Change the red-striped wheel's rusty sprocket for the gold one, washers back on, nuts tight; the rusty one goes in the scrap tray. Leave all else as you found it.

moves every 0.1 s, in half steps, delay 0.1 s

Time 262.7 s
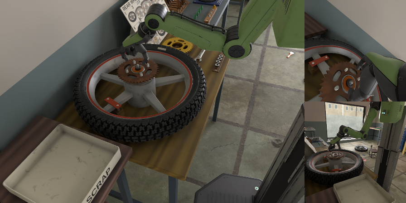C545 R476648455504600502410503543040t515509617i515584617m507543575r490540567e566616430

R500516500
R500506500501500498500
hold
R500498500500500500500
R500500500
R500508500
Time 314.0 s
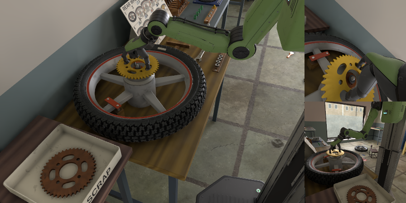C545 R478651455503600508408500539051t515501624i515588620m507545562r490543556e570616429

R501500498
R501502498500500500500
hold
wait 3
R499500502
R499500502502498501500
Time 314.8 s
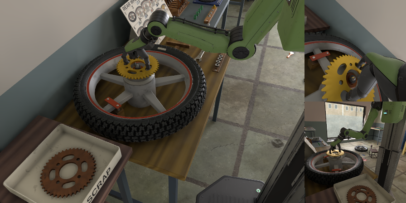C545 R478651455504600507408501539051t514501624i515588620m507545562r490543556e569616429

R498500499
hold
R501500498499502502500
R503498499498504503500
hold
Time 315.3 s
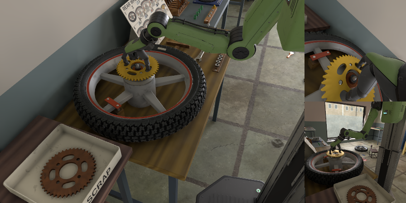C545 R478652455504600507408501540051t514501624i515588620m507545562r490543556e570616429

R504490498
R503492499503498499500
R503494499503496499500
R503494502503496499500
hold
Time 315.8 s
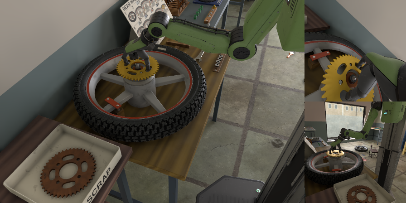C545 R478652455503600508408500539051t515501624i515589620m507545562r490543556e570616429

R502494501500502500500
R499494502497504501500
hold
hold
R498494499502498501500
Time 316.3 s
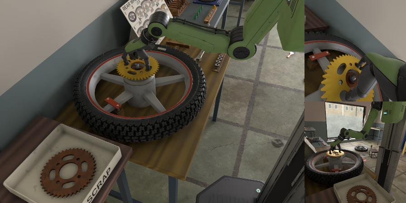C545 R478652455503600507408500540051t515501624i515588621m507545562r490543556e570616429

hold
R501494498
hold
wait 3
R501496498
R501500498
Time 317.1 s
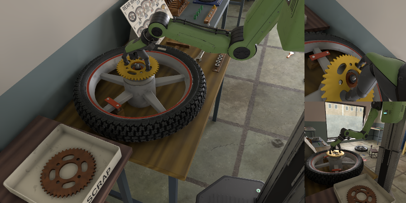C545 R478652455503600508408500539051t515501624i515588621m507545562r490543556e570616429

R501504498
R501506498
R501506498
R501504498500500500500
R501504498
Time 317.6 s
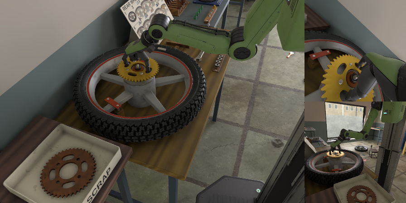C545 R478654455503600508408500539051t515501624i515588621m507545562r490543556e571617428

R501502498
hold
hold
R500496500
hold
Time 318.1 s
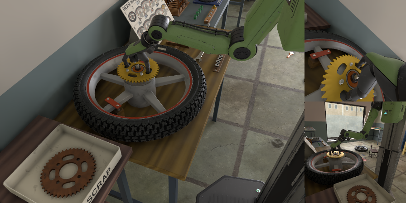C545 R478655455503600507408500539051t514501624i515588620m507545562r490543556e570617428

hold
hold
R501494498500500500500
hold
hold
hold
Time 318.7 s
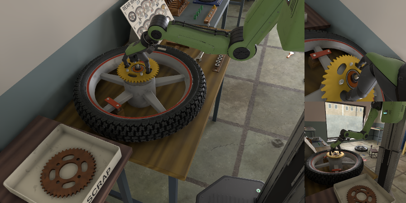C545 R478655455504600507408501539051t514501624i515588620m507545562r490543556e570617428

Rt504542494i505461490
R500502500t501521500i502480498
R500504500t499500500i499500500
R501506498t499499500i498502503
R503504499501500503500t500498500i499503504
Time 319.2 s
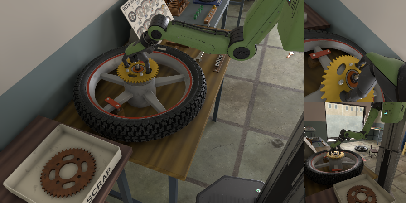C545 R478655455504600507408501539054t514499624i515590621m507545562r490543556e570616428

Rt500497500i500504504
Rt501495500i501507502m500499503r500499503
R502506501i501507501m500499506r500499505
Rt501499501i501505500r500499505
Rm500500506r500499505
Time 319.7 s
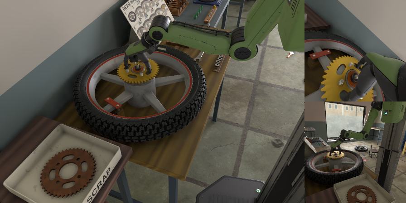C545 R478655455502600507408499539062t514493624i515597626m507544566r490542560e571617428

Rt501503501i501501500m500499507r500498506
R502500501t501514502i500489502m500499504r500498503
R500494500t501529501i501474502m500500499r500500499
R500484500t502543497i502459498m500500497r500500497
R500474500501500498500t501535498i502468498m500500497r500500497
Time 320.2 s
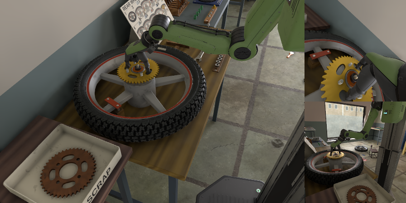C545 R478654455503600507408500539051t515501626i515591627m507544571r490541564e571617428

R500464500t501529499i502473499m500500497r500500497
R500466500t500471499i499531498m500500502r500500504
R498472499t500462498i499539497m499501503
Ri499532497m499500505
R500498500500500500500t500489498i500508498m500500503
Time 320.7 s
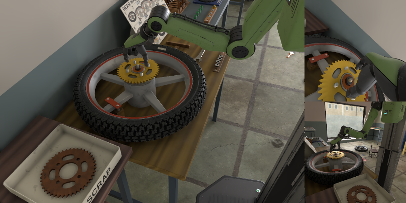C545 R478646455503600508408500539062t515495624i515600625m506544572r490540566e569616429

Rt500501500i500498501
Ri500496501
R500494500t500510500i500490498
R501486498501502503500t500512495i500488493
R506482501500504507500t500513489i500488488
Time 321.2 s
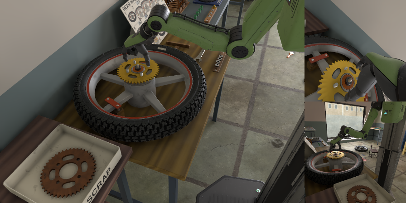C545 R478646455503600508408500540052t515500624i515591624m506544574r490540566e569616429

R513488506501506510500t500513484i500488485
R528496512502506508500t501510487i501489489
R544504520504508509500t501513492i501490494
R563510527504512509500t501510497i501491499
R579514535504514509500t501505499i501495500
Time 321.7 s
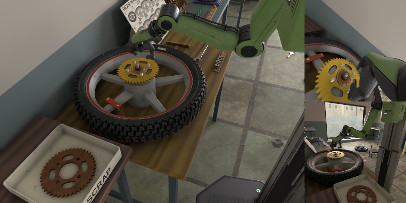C545 R485644458495599510411491545023t517520607i517573608m506544574r490541566e577617432

R588518540505512510500i500496500
R595522544504512509500t500499500i500498500
R597524545500512507500t499500500
R595524544500512504500t500503500
R594526546498510503500t500505499i501494498m500500499r500500499
